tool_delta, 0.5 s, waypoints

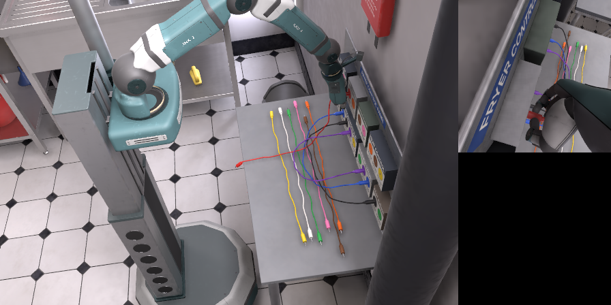R 249 1109 1141, 35 71 61, -12 68 -72, 2, tips 14 35 106, 18 59 109, 6 45 63. Camera 1359, -10 76 64, 99 13 0

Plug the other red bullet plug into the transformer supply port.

R469509441501488475508t503494501i499505499m500499511
